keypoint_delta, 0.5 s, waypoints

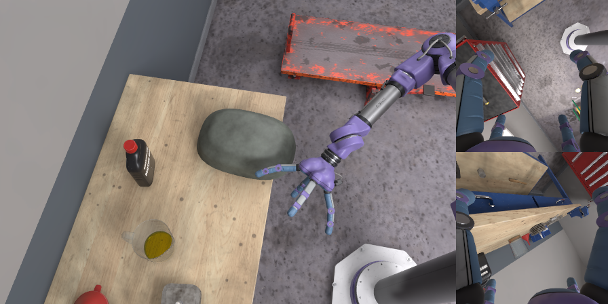R 142 1190 363, -63 46 -62, -15 -86 -48, 195, tips 0 -136 162, 140 0 161, 0 137 163, -140 0 161. L 329 783 -534, 0 100 0, -10 0 100, 195, tips 0 110 179, 110 0 179, 0 -110 179, -110 0 179. Camera 2187, -4 91 42, 100 5 0

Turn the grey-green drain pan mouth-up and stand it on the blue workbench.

R535549506408442491515419529i501500500m500500499r499500500 L500500500
